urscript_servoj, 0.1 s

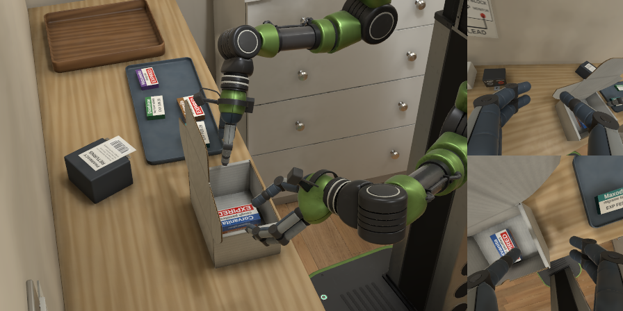R joints -4 -11 112 33 -75 115, 447 -146 133, 14 -4 -99, -43 -90 -2, 76, tips 0 -47 145, 12 46 147, -12 46 147. L joints 26 -1 106 76 -105 41, 541 216 274, 70 -48 -52, -47 -87 17, 45, tips 0 32 145, 12 -30 147, -12 -30 147. Torso joints 758. Base. Camera 914 980 1114, -30 -71 -64, -91 41 -2
servoj([-0.0631, -0.1989, 1.9627, 0.5764, -1.3043, 2.0028]) # right
rq_move(102) # right
set_thumb([0.000, -0.047, 0.145]) # right
set_index([0.012, 0.046, 0.147]) # right
set_middle([-0.012, 0.046, 0.147]) # right
servoj([0.4540, -0.0112, 1.8518, 1.3299, -1.8381, 0.7150]) # left
rq_move(165) # left
set_thumb([0.000, 0.032, 0.145]) # left
set_index([0.012, -0.030, 0.147]) # left
set_middle([-0.012, -0.030, 0.147]) # left
set_torso([0.758])
set_base([0.000, 0.000, 0.0000])

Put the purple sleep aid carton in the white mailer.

servoj([0.1337, -0.2361, 1.9616, 0.5797, -1.2555, 1.9734]) # right
rq_move(101) # right
set_middle([-0.012, 0.047, 0.146]) # right
servoj([0.4530, -0.0102, 1.8506, 1.3287, -1.8370, 0.7154]) # left
rq_move(164) # left
set_index([0.012, -0.031, 0.147]) # left
set_middle([-0.012, -0.031, 0.147]) # left
set_base([0.000, 0.000, 0.0002])
